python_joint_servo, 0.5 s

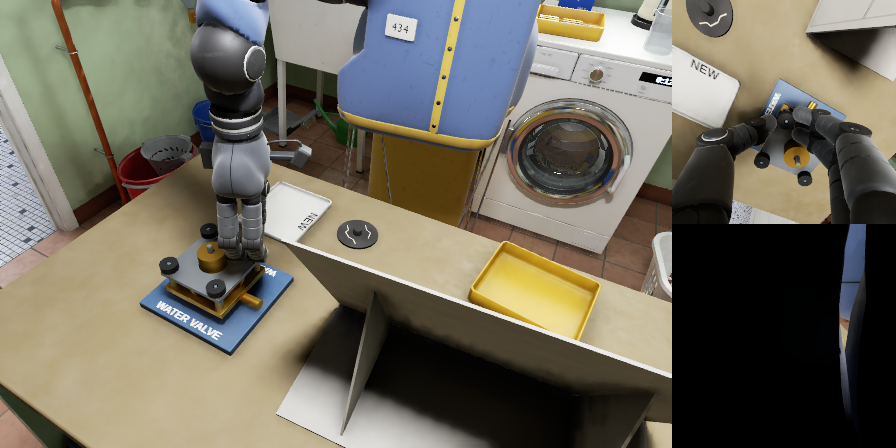R joints 120 31 -113 115 -73 20 154, 684 -112 102, -1 0 -100, 95 30 -1, 20, tips 0 -21 177, 15 21 178, -15 22 178. Torso joints 583. Camera 1090 160 552, -71 -25 -66, -36 93 3
arm.servo_j([2.091, 0.540, -1.980, 1.999, -1.272, 0.353, 2.687])
arm.gripper.move(0.020)
arm.move_thumb(0.000, -0.021, 0.177)
arm.move_index(0.015, 0.021, 0.178)
arm.move_middle(-0.015, 0.022, 0.178)
torso.move(0.583)

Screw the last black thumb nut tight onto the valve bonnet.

arm.servo_j([2.141, 0.522, -2.044, 2.000, -1.220, 0.378, 1.754])
arm.gripper.move(0.025)
arm.move_thumb(0.000, -0.025, 0.177)
arm.move_index(0.015, 0.023, 0.178)
arm.move_middle(-0.015, 0.023, 0.178)
